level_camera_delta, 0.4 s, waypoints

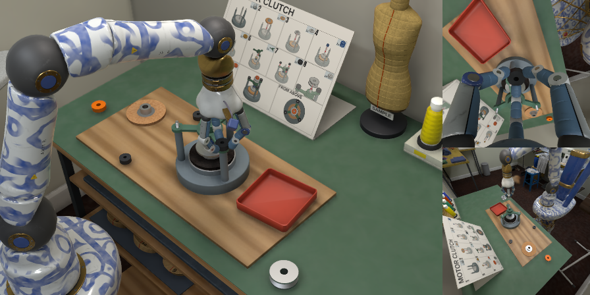R -46 879 1026, 0 100 1, -97 0 23, 23, tips 0 -20 146, 17 10 146, -17 10 146. Base. Camera 1872, -4 66 75, 100 5 0

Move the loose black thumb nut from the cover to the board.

R502534424500587501485t500511495i486492492m513491493 B500500500
